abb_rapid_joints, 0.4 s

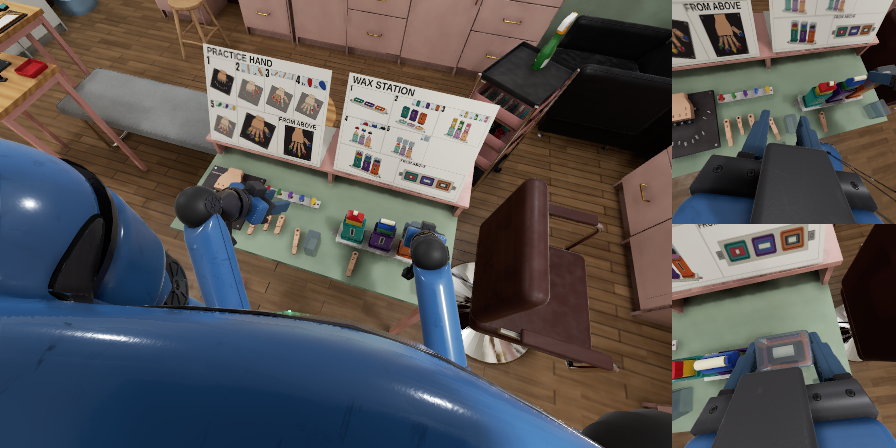R joints -23 -9 113 -15 -67 24, 497 -101 163, 64 0 -77, 0 -100 0, 69. L joints 32 -16 144 33 -98 -40, 396 271 302, 62 -25 -74, -37 -93 0, 40. Torso joints 796. Base. Camera 90 20 902, 43 14 -89, 31 -95 0
T_ROB_R: MoveAbsJ [-22.6,-8.9,112.6,-15.5,-67.0,23.7], vmax, fine, tool0;
T_ROB_R: g_MoveTo 69.2;
T_ROB_L: MoveAbsJ [32.0,-16.0,144.0,33.2,-98.3,-40.0], vmax, fine, tool0;
T_ROB_L: g_MoveTo 39.9;
Set_torso [796.0];
Set_base [0.0,0.0,0.0];

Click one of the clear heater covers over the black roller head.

T_ROB_R: MoveAbsJ [-22.6,-9.1,112.6,-15.4,-66.6,23.9], vmax, fine, tool0;
T_ROB_R: g_MoveTo 83.8;
T_ROB_L: MoveAbsJ [32.1,-16.0,144.0,33.2,-98.2,-40.1], vmax, fine, tool0;
Set_base [0.2,-0.1,0.0];
